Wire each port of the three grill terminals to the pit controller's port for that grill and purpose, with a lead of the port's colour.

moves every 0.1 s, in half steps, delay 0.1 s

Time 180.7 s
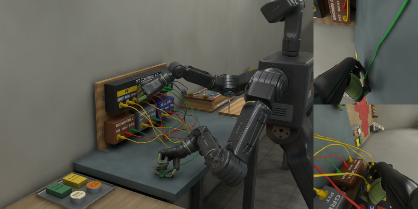C516 R479613652436566540448501415006t519531607i518562608m506544565r490542557l477541551e587603681 L503665563464571439586501449003t517466606i518441608m507455563r490458556l478458551e553626504

R503498501t499500500m500500506r500499507l502498504
Rl501500504
Rr500499504l501500504
Rm500500502
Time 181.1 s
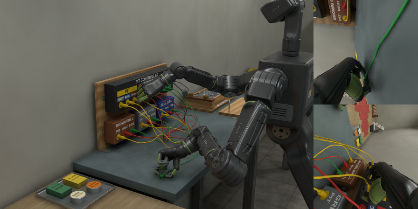C516 R480613652437566540447501415007t518531606i518563608m506544573r490541564l479539558e587604681 L503665563464571439586501449003t517466606i518441608m507455563r490458556l478458551e553626504

hold
R502496499
hold
hold
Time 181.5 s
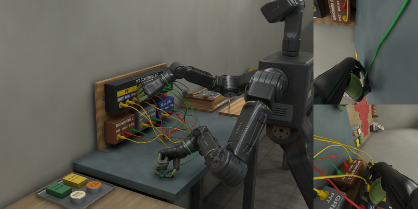C516 R479613652437566540447501415007t518531607i518563608m506544574r490540566l479539559e587604681 L503665563464571440586501449003t517466606i518441608m507455563r490458556l478458551e553626504

hold
R500500504t500505500i500495500
R499502506
Ri500495500
R500498500i501495500
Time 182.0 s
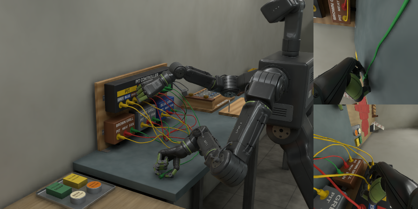C516 R479613652437566540447501415000t518536607i518558608m506544574r490540566l479539559e587604681 L503665563464571439586501449003t517466606i518441608m507455563r490458556l478458551e553626504

R500496500t500501500i501495500
R497494502t500496500i501495500
R496496505t500499499i500499499
R494496509t500503498i500496498m500500498r500500499l500500499
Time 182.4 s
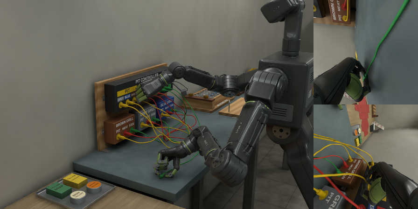C516 R478613652437566540447501415000t518534606i519554608m506544574r490540566l479539559e586603681 L503665563464571440586501449003t517466606i518441608m507455563r490458556l478458551e553626504

R492498510t501508497i501494496m500500497r500500497l500500497
R490496511t500507497i501493496m500500497l501500497
R488498515t500507497m500500497r500500497
R486496519m500500497r500500497l501501498
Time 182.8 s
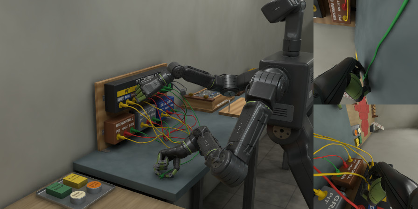C516 R477613652437567539448501415000t519536605i519554607m507544571r490540563l479539556e586602680 L503665563463571440586501449003t517466606i518441608m507455563r490458556l478458551e553626504

R484496523m500500497l501500498
R482496524501502502500m500500497r500500497l500500498
Rm500500497r500501497l500500498
R483494525
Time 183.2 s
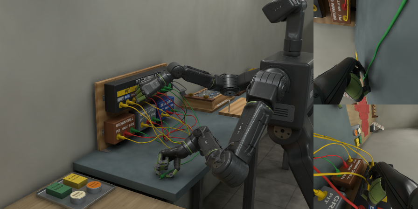C516 R477613652437567539448501415000t520536604i519553606m507544567r490540559l479540554e585602680 L504665562463571440586501449003t517466606i518441608m507455563r490458556l478458551e553626504

Rm500500497r500501498l500501498
hold
R485494524i501494498m500500498r500501499 Li502510494r500499500
R495494518t498504500i500498500m500500501r500500501l500500501 L498496501
R508496509t498499501i499505501m500500502r500499504l500500503 L499484503
R517496501t498495503i499509502m500499508r500499508l501498505 L500458507500502500500t501493497i502509495
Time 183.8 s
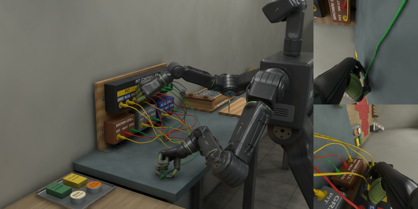C516 R477613652436566540448501415000t520536605i519554606m507544564r490541558l478541552e586603680 L504665562464571439586501449003t517466606i518441608m507455563r490458556l478458551e553626504

R525494494t499493503i499509501m500500505l501499506 L506434513501506502500t500496499i501506497r500499499
R535482487499504498500t499495501 L516410528504518502500t500497499i501505497
R543468486500508500500m499500504l500500502 L522396545508530502500e466476503
R554458496500512500500r500500501l500500501 L519402566509534503500e460490526
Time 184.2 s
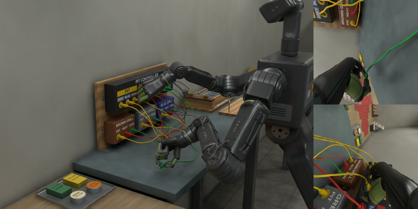C516 R482611652438566541445501416009t518530607i518564608m507544571r490540565l479539559e588604683 L504650568458572445581503441003t517466606i518441608m507455563r490457556l478458551e547622504

R565456513499514498500 L513418587509532503500t500495498i501505497e460512557
R571458528497514499500 L514430603508532502500t500494498i501506497e461524580
R571464540499514498500 L522440607508530502500t500493497i501507496e465524589
R571470547498512497500i500499500 L535448606508530502500t501492496i502508495e471522595
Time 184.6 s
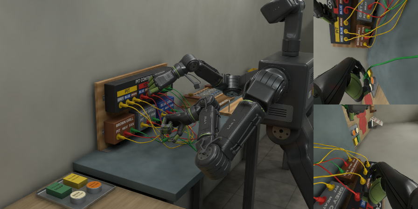C516 R495603654441566546438500422009t517530607i518564608m506543574r490540566l479539559e592605688 L506634585446574460566508425003t517466606i518441608m507455563r490457555l478458551e541624515

R571472547499512498500 L545454602508528502500t501491496i502509495e476518599
R570476550499512498500 L546458604508528502500
R569476551499510498500 L542462609508528505500t501490496i502510495
R566480555499510498500 L537470612507526503500
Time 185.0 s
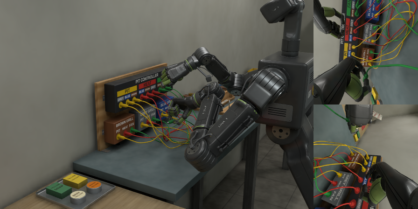C516 R512597666447567551430500428009t517530607i518564608m506543574r490540566l479539559e603605699 L515623612438575480546514412003t517466606i519441608m507455563r490457555l478458551e535629543

R566482558499510498500 L532474615508526502500
R565482556499510498500 L530474616508526502500t501492496
R565484556499510498500 L529476615508526502500t501491496i500510494
R565486556501510497500 L527480616508524502500e502484573
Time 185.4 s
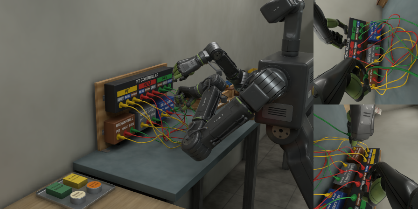C516 R526593679451568554425499434008t517530607i518564608m506543574r490540566l479539559e615604707 L522617638434575496528520406002t517466606i520442608m507455563r490457555l478458551e535627563

R563486557502510499500 L524482615508526502500
R563488557500510500500 L523484616508526502500t501490495
R563490557499510498500 L521486617510526501500
R561490558499510498500 L518488617510528501500
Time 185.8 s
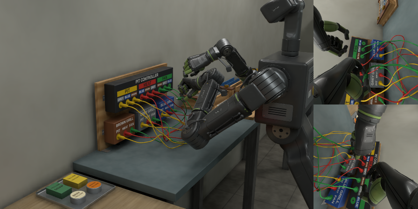C516 R540591692455568558421500439008t517530607i518564608m506543574r490540566l479539559e630602714 L527614665434574513509525404003t517466607i518441608m507455563r490457555l478458551e536623578

R561494558499510498500 L516490616509530503500
R561496558499510498500 L510492615511530502500
R559496557499510498500 L506494615511532502500e492456543
R560500559500512500500 L499498617513538501500e468424535
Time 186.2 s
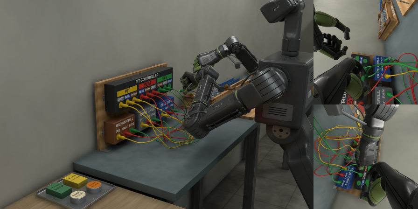C516 R552590704460569560417500445008t517530607i518564608m506543574r490540566l479539559e643601717 L531612689437572529491530405003t517466607i518441608m507455563r490457555l478458551e538619588

R559504557500512500500 L490502614513540501500e460404530
R559510557499514498500 L477506593513540501500e467406523
R556516554499516498500 L472510568512536500500e477414520
R547524543499516498500 L471508540509528499500e485428517
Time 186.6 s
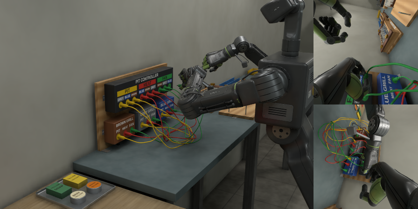C516 R567592719467570563411499454008t517530607i518564608m506543574r490540566l479539559e668595716 L529613717448567553461537416003t517466607i518441608m507455563r490457555l478458551e531595596

R533532529499514498500 L470502517507518500500e489446509
R520528516500512500500 L478498502
R508522505502508499500 L488498496502502499500t501492496i502509495
R502512499 Lt500495497i501506496
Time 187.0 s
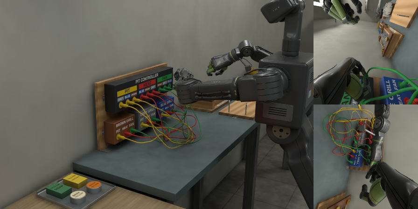C516 R574599726473571566407500463008t517530607i518564608m506543574r490540566l479539559e676592714 L525614722454564561452540422003t517466607i518441608m507455563r490457555l478458551e529588597

L500498496502500499500t501496498i501505497
L502498496t500496498
hold
R502498496
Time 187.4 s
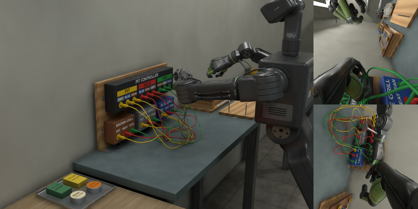C516 R574600726474570566407500464008t517530607i518564608m506543574r490540566l479539559e676593714 L524614721455564562452541422003t518466607i519442608m507455563r490457555l478458551e529588597

hold
L504498495
hold
L501496494
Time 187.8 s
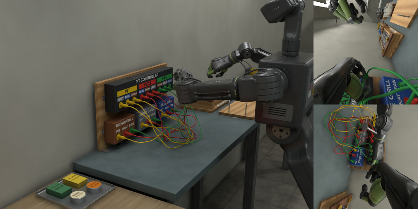C516 R574600726474570566407500464008t517530607i518564608m506543574r490540566l479539559e676592714 L525614721455564562452541422003t517466606i519442608m507455563r490457555l478458551e529589597

L501496494
hold
hold
L496502498500502500500
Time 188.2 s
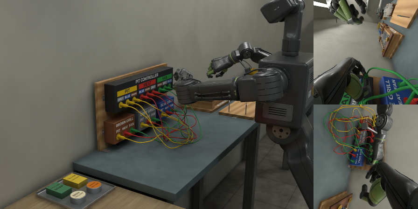C516 R574600726474570566407500464008t517530607i518564608m506543574r490540566l479539559e676592714 L525614721455564562452541422003t517466606i519442608m507455563r490457555l478458551e529589597

L492504498
L489504498
L492502498501502502500
L492502498
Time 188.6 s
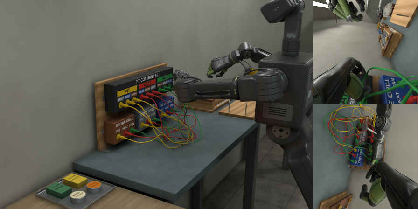C516 R574600726474570566407500464008t517530607i518564608m506543574r490540566l479539559e676592714 L523615722456564562451541423003t517466606i519442608m507455563r490457555l478458551e529587597

L493498500
L493498500t501494497i501506497
L493498500t501493497i501507497
L492498498t500492496i501508496
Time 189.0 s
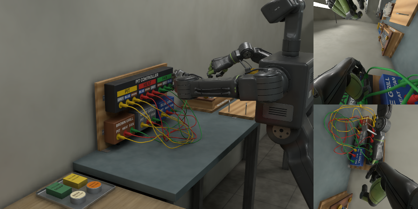C516 R574600726474570566407500464008t517530607i518564608m506543574r490540566l479539559e676593714 L522615723455564563450541423003t518466606i519442608m507455563r490457555l478458551e529585598

L491500497t500491495i501509495
Lt500490495i502510495
Lt500489495
L497498495i502510495
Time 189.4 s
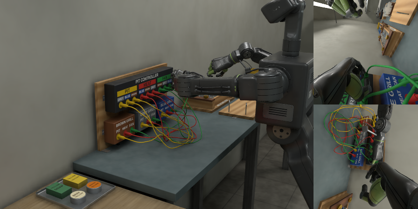C516 R574600726474570566407500464008t517530607i518564608m506543574r490540566l479539559e676593714 L521615723455564563450540423003t519466607i518442608m507455563r490457555l478458551e529583599

hold
Lt500486493i502512493r500500501
L495498496t501479487i504519487m500500501l500501501
Lt502476484i505522485
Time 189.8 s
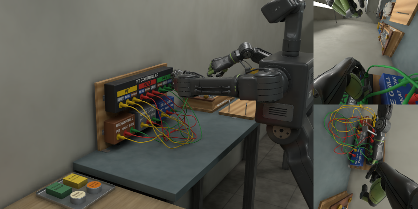C516 R574600726474570566407500464008t517530607i518564608m506543574r490540566l479539559e676593714 L521615723455564563450540423003t519466607i518442608m507455563r490457556l478458551e529583599

L491500497i505522484
L489500498t502475483m500500499
L489500498r500500499l501499499
hold
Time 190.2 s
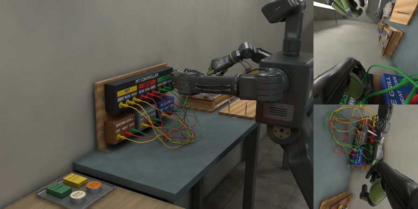C516 R574600726474570566407500464008t517530607i518564608m506543574r490540566l479539559e676593714 L520615723456564563450541423003t521466607i519442607m507455563r490457556l478459551e530581600

hold
hold
L489502498e504504502
Re499506498 L487500499
